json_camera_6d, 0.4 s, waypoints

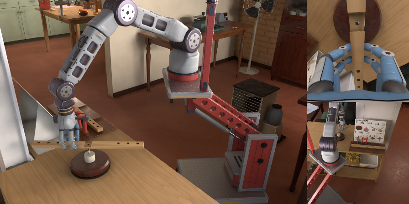R -340 173 1186, 1 89 45, 0 45 -89, 24, tips 18 -20 146, 18 20 146, -18 20 146, -18 -20 146. Base. Camera 1548, 1 -89 -45
{"arm": {"position": [-0.340, 0.173, 1.186], "rotation": [1.000, -0.012, -0.008, -0.002, 0.452, -0.892], "gripper": 0.024, "thumb": [0.018, -0.020, 0.146], "index": [0.018, 0.020, 0.146], "middle": [-0.018, 0.020, 0.146], "ring": [-0.018, -0.020, 0.146]}, "base": [0.000, 0.000, 0.000]}

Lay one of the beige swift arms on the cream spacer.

{"arm": {"position": [-0.341, 0.184, 1.192], "rotation": [1.000, -0.014, -0.010, -0.002, 0.452, -0.892], "gripper": 0.009, "thumb": [0.018, 0.002, 0.136], "index": [0.018, -0.013, 0.130], "middle": [-0.018, -0.012, 0.130], "ring": [-0.018, 0.012, 0.130]}, "base": [0.000, 0.000, 0.000]}
